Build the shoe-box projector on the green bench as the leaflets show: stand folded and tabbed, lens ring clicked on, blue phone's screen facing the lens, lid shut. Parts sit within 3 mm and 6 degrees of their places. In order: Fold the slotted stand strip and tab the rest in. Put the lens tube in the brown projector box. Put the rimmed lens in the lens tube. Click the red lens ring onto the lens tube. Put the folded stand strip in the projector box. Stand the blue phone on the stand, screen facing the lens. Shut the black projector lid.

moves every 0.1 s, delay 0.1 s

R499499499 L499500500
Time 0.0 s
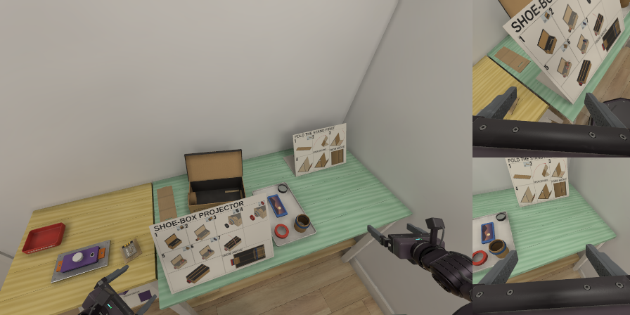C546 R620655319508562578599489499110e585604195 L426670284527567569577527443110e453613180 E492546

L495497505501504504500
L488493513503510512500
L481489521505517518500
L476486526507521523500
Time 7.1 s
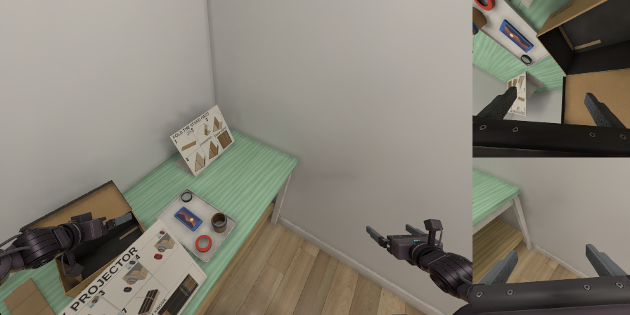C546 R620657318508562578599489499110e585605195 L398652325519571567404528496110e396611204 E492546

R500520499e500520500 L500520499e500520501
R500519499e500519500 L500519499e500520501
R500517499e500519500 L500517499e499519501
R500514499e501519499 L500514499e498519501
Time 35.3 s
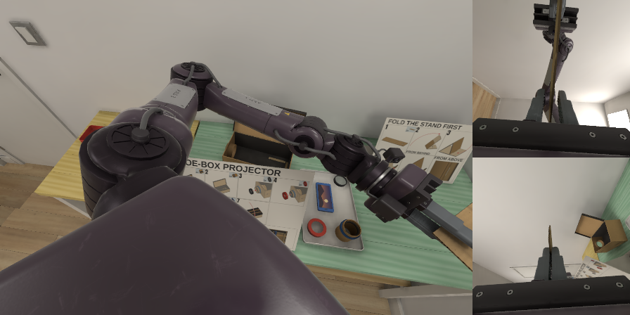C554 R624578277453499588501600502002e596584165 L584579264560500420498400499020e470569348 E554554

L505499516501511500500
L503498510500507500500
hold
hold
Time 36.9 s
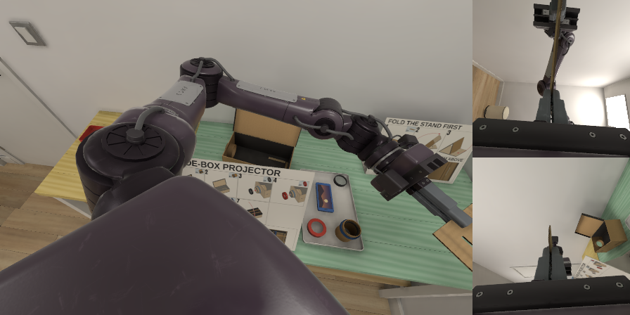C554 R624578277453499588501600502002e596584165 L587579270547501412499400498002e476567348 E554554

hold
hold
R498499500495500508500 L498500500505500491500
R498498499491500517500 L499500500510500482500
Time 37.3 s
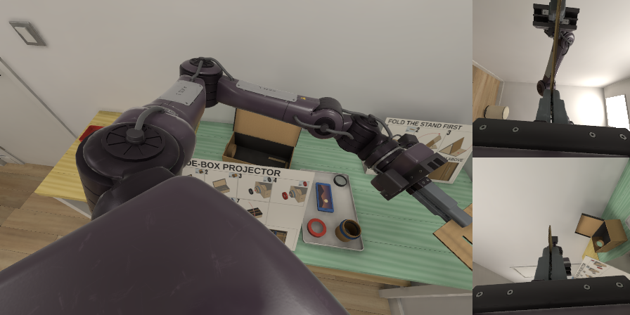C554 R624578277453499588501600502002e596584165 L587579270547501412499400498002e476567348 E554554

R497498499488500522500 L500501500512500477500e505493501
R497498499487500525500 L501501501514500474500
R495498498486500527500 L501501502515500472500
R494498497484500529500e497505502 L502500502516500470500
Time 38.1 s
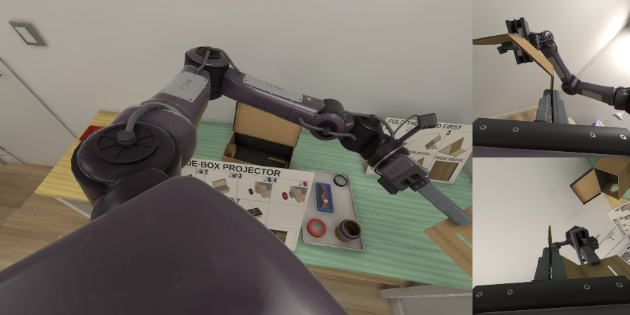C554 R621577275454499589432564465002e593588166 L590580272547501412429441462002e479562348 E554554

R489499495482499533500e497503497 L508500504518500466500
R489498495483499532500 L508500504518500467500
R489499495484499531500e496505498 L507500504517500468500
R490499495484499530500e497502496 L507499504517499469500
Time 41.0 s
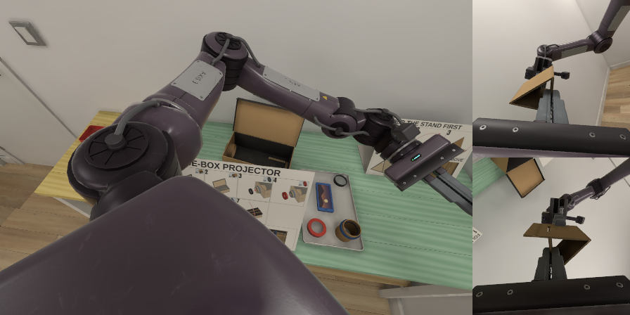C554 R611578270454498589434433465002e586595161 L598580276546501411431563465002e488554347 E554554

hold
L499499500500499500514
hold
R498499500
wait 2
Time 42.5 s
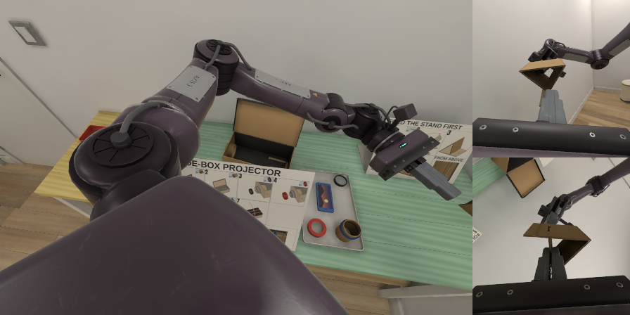C554 R611578270453499589434434465002e587595161 L596584285547501412413517454000e484558348 E554554

L500506499483500533500
L500507498483500534500
L501508498482500534500
L502508497483499533500
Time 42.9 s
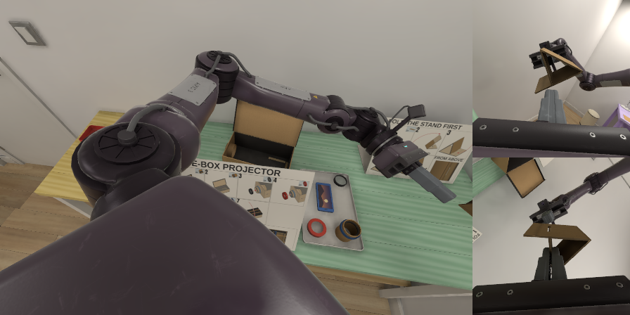C554 R611578270453499589434434465002e587595161 L597587284546501411419460457000e484564347 E554554

L505511496486499527500
L509514495491500516500
L511512492496500508500
L512505489
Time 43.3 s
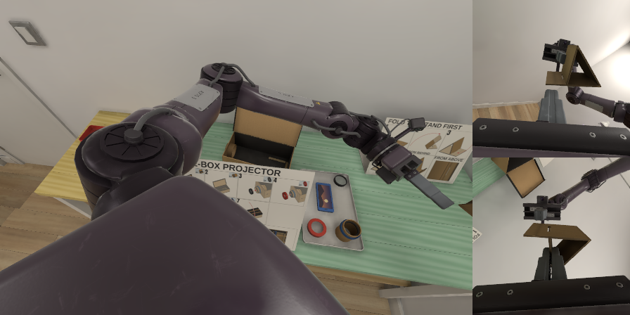C554 R611578271453499589434434465002e587595161 L600592283546501411443424470000e488569345 E554554

L511496491
L509490497
L505488502501500497500
L502487502503500494500
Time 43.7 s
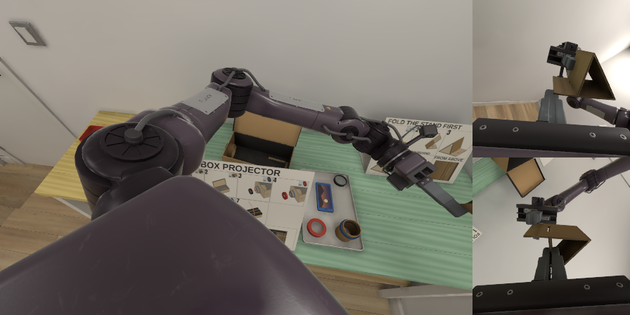C554 R611578270454499589434434464002e586595161 L605593280546502411445422470000e492570343 E554554

L501486502506500488500e504490501
L500486501509500481500e505490501
R496506500 L499486499510500477500e503492501
L498487498510501476500
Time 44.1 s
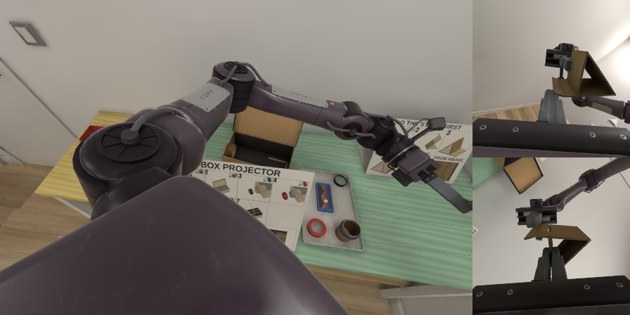C554 R612576270454495589434435463002e586596161 L606590281546503411434435463000e493566343 E554554

L497488497511501476500
L496488496511501476500
L495489495510502477500
L495490495510502477500
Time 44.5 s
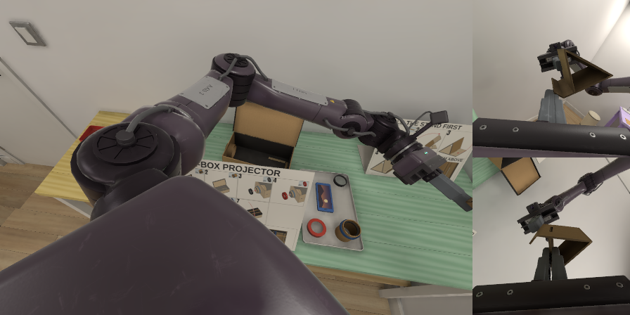C554 R611577270452495588436434461002e586596161 L606587281547503412417468454000e493563345 E554554

L494492495510501477500
L494493495510501478500
L494494495507502483500
L495495496503502492500
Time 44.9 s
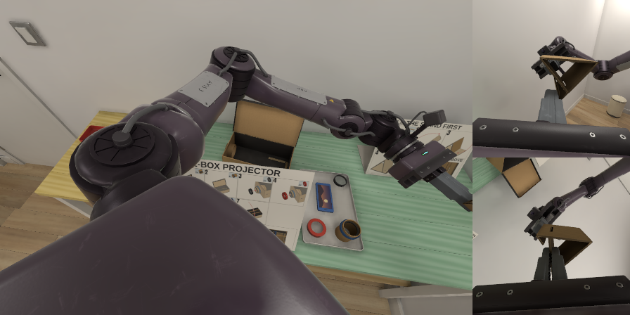C554 R611577270452496588436433462003e587595161 L605585280547503412412504453000e492560345 E554554

L496497497
hold
hold
L503499501494501510500
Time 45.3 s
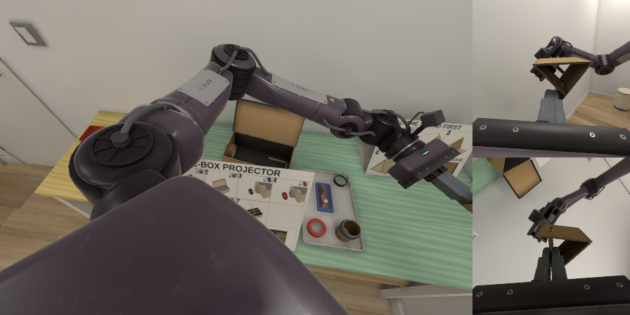C554 R611578270452497587436433462002e587595161 L605585280547502412412512454000e493559345 E554554

L510501504488501521500
L511506506485500527500
L508509505483499530500
L506510504483499531500
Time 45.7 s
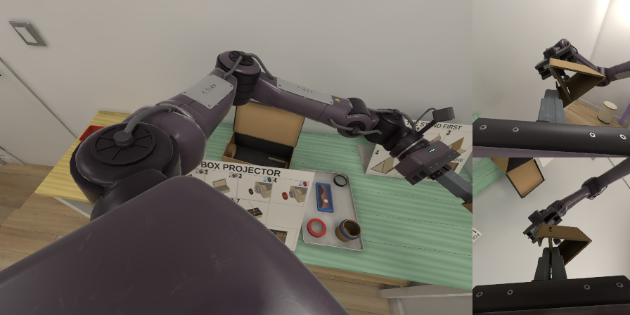C554 R611578271453499588434434464002e586595161 L608586281546502411413482455000e496562344 E554554

L503510505485500528500
L496506514491500518500
L490502520497500507500
L491499515
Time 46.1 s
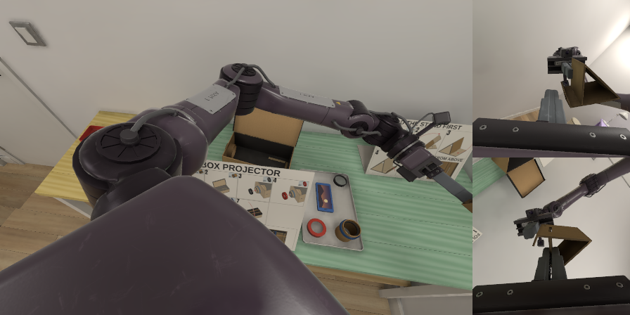C554 R611578270454499589434434465002e586595161 L610590285546501411429441462000e496567342 E554554

L495499505
hold
hold
hold
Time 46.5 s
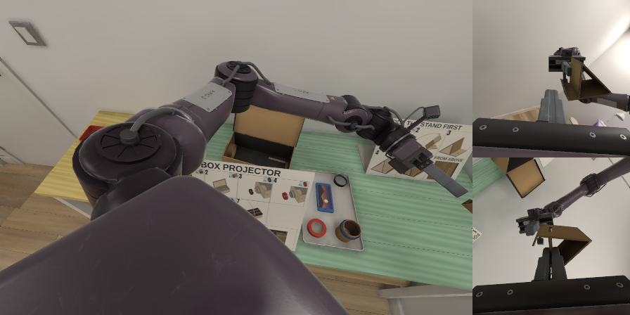C554 R611578270453499589434434465002e587595160 L608590289546501411430440463000e495566343 E554554

hold
R502518501501502499500 L495507505501496506540
R508538502502505498500 L492517510502491513540
R514549504502508497500 L491532509504487520540
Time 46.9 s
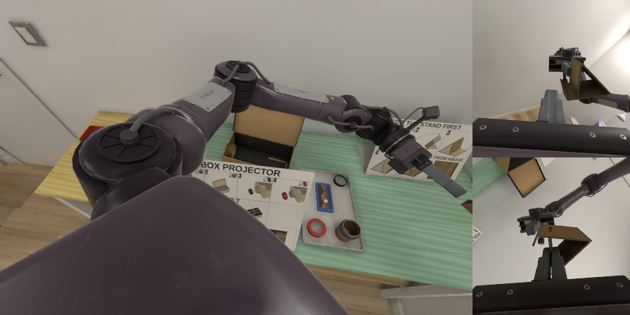C554 R612579271454499589434434465002e586596160 L608590289546502411431439462000e493566344 E554554

R520553505502511495500 L491545504506485524540
R524555505503514492500 L493552499508484526540
R525556504503515490500 L496554494510484527540
R523557501503517485500 L496553491511484527538e515493497
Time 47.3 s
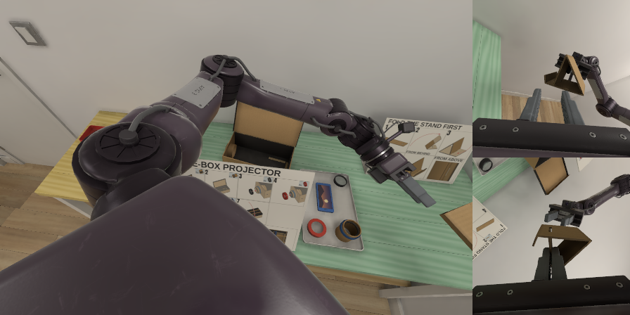C554 R621605273469497595424441473002e581600160 L605610291560530426468424443039e487564346 E554554

R519558499502519480500 L494551491512485525500
R509558496500518475500 L493542493511488519500
R499558494499516472500 L493530497508492513500
R489557495498514471500 L495515500504496506500
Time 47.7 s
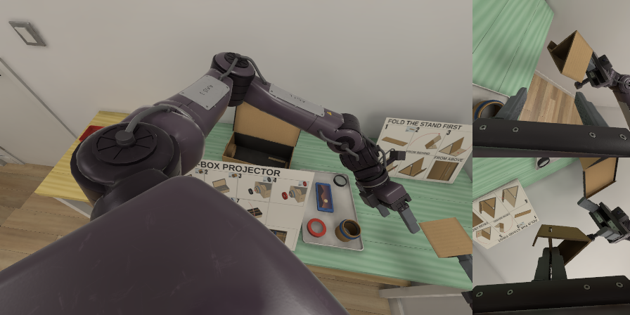C554 R629631273494500600406467494002e573606159 L603632288557563447510431429077e493563344 E554554

R484556496497512473500 L497504500
R484555497497508477500 L498500500
R486552499497506481500 L499499500500500500500
R492544499498504488500
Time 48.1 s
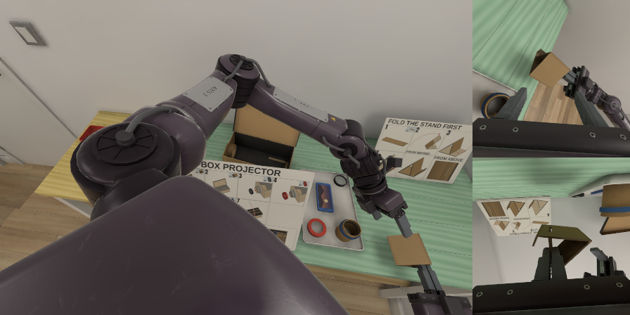C554 R624657271511502599401507511002e564612159 L602636288556567451516434427077e495563344 E554554

R496534500499501495500
R499522500 L499499500
R499514500
hold
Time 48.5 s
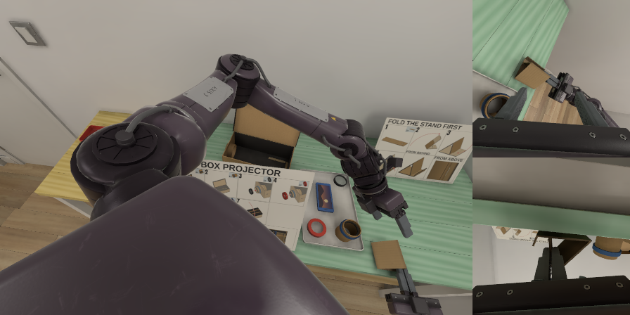C554 R622673270515502599403519514002e565614167 L602636288556567451516434427077e495563344 E554554

R498501500
hold
L499500500
R498500500499500500500
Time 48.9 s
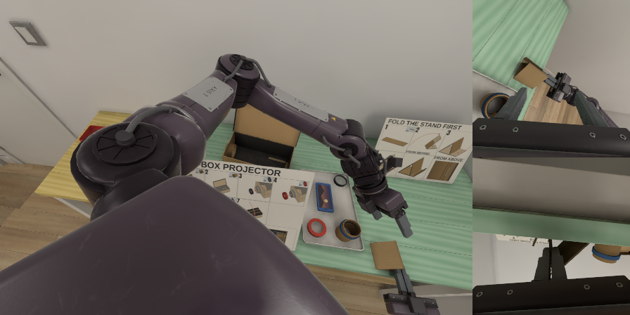C554 R622675271515502599403519514002e565614169 L602636288556567451516434427077e495563344 E554554

hold
R499500499499500500513
hold
hold
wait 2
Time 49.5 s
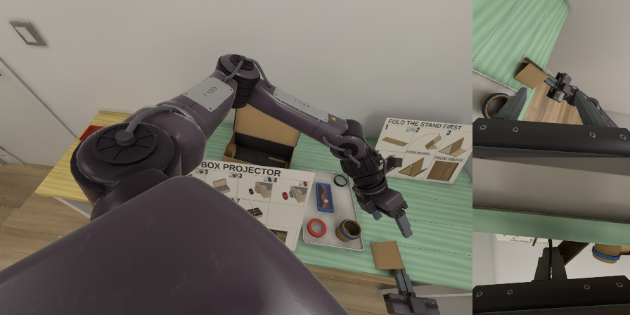C554 R622675270515502599403519514004e565614169 L602636288556567451516434427077e495563344 E554554

R499499500
R497499493 L497501501502504498500
R495498479 L493506504506510494500
R496499472494499498540 L490510507510517490500
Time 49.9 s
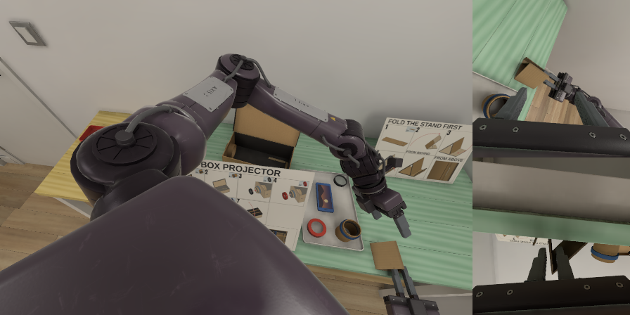C554 R622675269515503599403519514015e565614167 L602636288555567451513435425077e495563344 E554554

R499501476483496494540 L488512507512522486500
R501502479475492490540 L488513507513525484500
R502502477471486487533 L489513508514526484500
R503500477474483487500 L489513508513526484500
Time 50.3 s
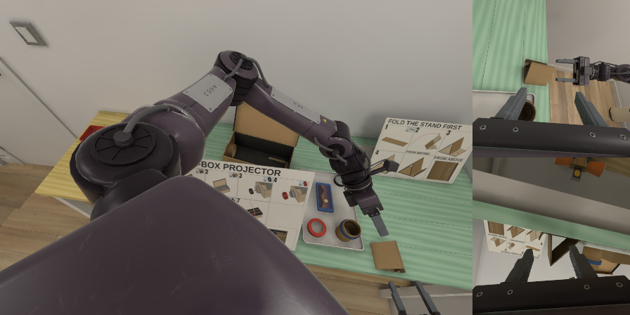C554 R622676257508530595405531498065e566608154 L597643292551566445471453417077e494562345 E554554

R503499479479483489500 L489515507513526484500
R502499485487487493500 L489515507513526484500
R500498493495493497500 L489514507512526484500
L490513506511524486500
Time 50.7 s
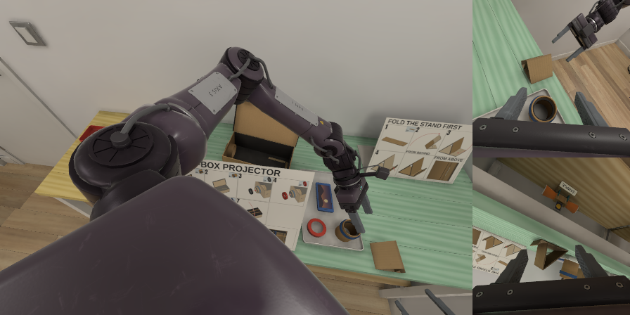C554 R623676249494554584414540469076e577597148 L592650295543566439431481431077e496560344 E554554

R499499500500500500500 L492511504509520488500
R499499500 L495507501506513492500
hold
L499499500500501499500
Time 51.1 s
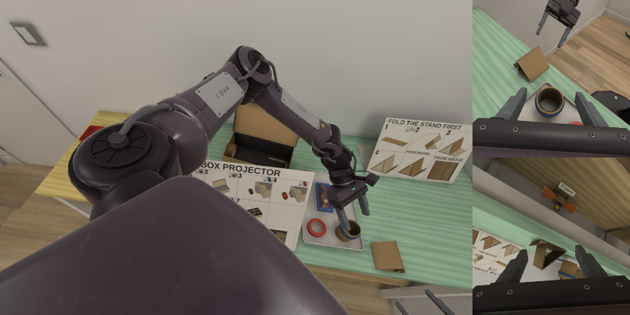C554 R623676249494554584414540468076e578596148 L590654297537567436414500450077e500559342 E554554

L499499500
hold
L500505498
L501515495500500501500
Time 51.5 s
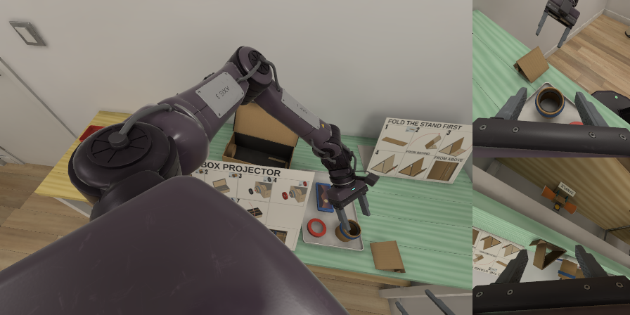C554 R623676249494554584414540468076e578596148 L590654297538567436413500450077e501559342 E554554

L501522494
L502524494
L501521496
L499514499
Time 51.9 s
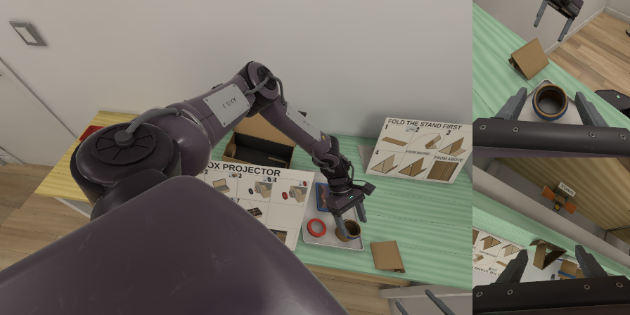C554 R623676249494554584414540468076e578596148 L591664294536567435413499450077e504565339 E554554

L498508500
hold
hold
L499499501501500500497
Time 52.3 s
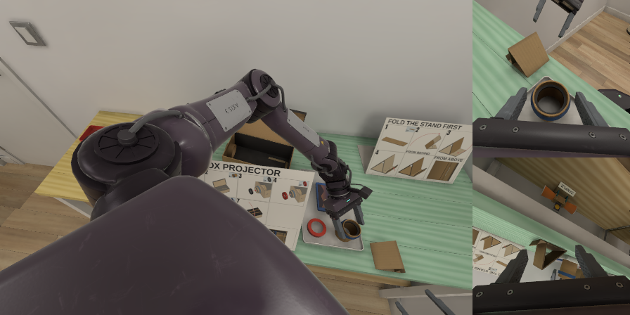C554 R623676249494554584414540468076e578596148 L591667294537567435413499450077e505568337 E554554

hold
hold
hold
hold
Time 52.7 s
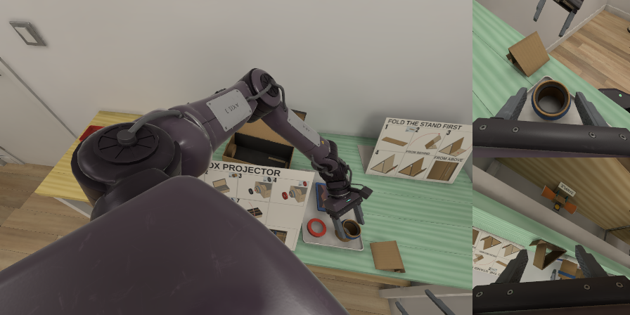C554 R623676249494554584414540468076e578596148 L591667294537568436413500450074e506568337 E554554

L498499500499500500497
hold
L499499500500500499497
L499499500
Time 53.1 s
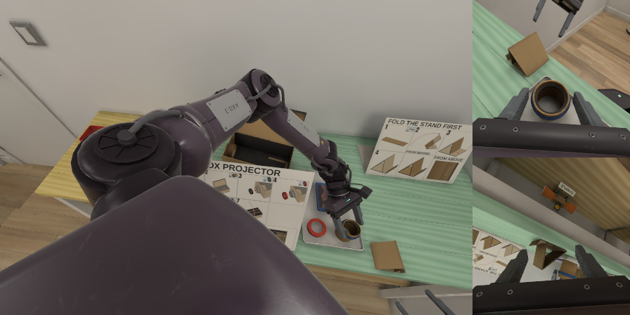C554 R623676249494554584414540468076e578596148 L591667294537567435413499450068e505568337 E554554

L498499500500500500497
hold
L499499500500500500497
hold
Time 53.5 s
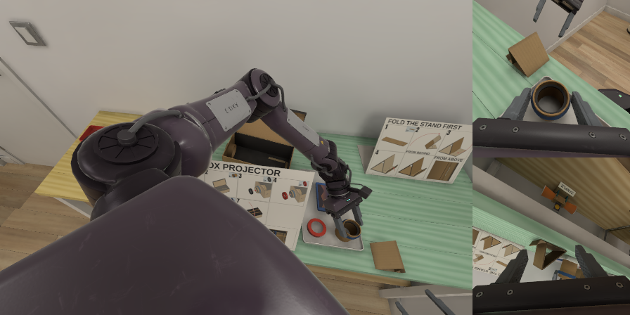C554 R623676249494554584414540468076e578596148 L591667294537567436413500450065e505568337 E554554

L499500500500500500497
hold
hold
L498500500500500500497
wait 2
L498486500499498502500
L497472503498495504500
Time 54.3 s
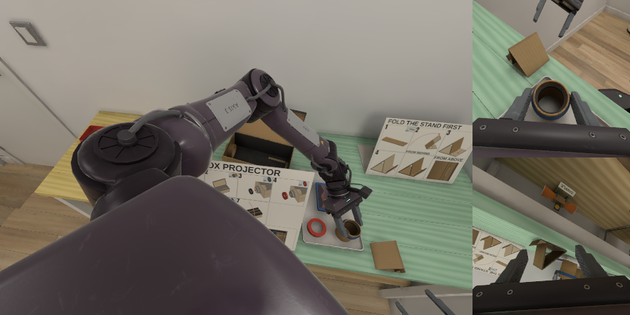C554 R623676249494554584414540468076e578596148 L591667294537567436413499450062e505568337 E554554

L493461514496488509500e483475515
L485458526493481516500e475472517
L479459536492478517500
L475462541492479516500
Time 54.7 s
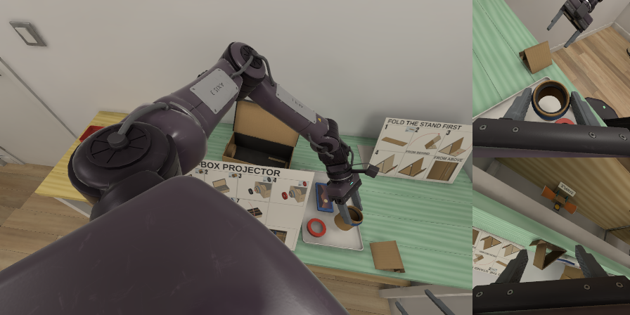C554 R623676249494554584414540468076e578597148 L587650302539569439428481433062e497558344 E554554

L472465544491480516500
L471467544491480515500
L469470545491479515500
L467472545491479515500
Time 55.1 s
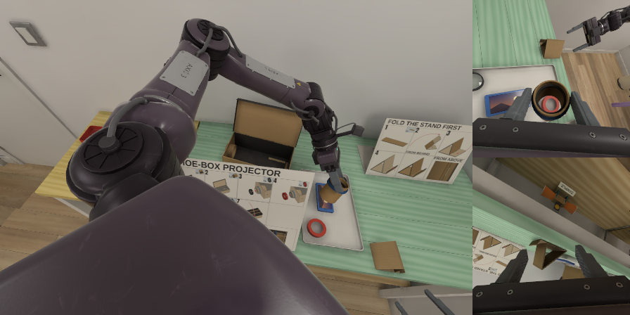C554 R623676249494554584414540468076e578596148 L575635322541571443461458418062e479550350 E554554

L465474545491480514500
L464476545491479514500
L463478545490478514500
L461480545490478514500
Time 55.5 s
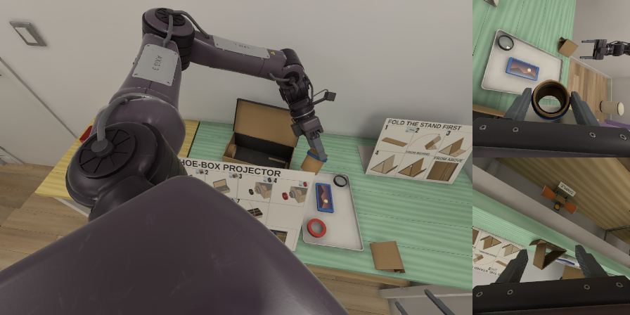C554 R623676249494554584414540468076e578596148 L560624342544573447499442419062e463545350 E554554

L458483543490477515500
L456486543489476515500
L455490541488475514500e485495495
L453494540488474515500
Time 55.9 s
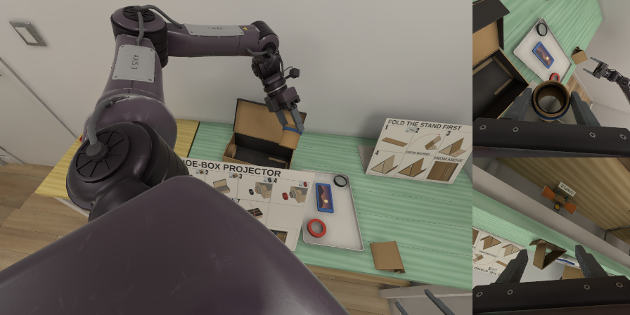C554 R623676249494554584414540468076e578596148 L542617362547574452540434437062e451544349 E554554

L451498538487474515500
L449503535486473514500
L448509532486472514500
L447515528486472514500
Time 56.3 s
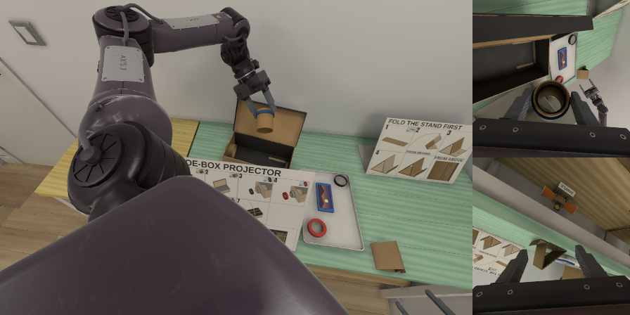C554 R623676249494554584414540468076e578596148 L523616376549575456570436469062e444543347 E554554

L447521524485472513500
L448526520485473513500
L450531515485473512500
L453535511486474511500
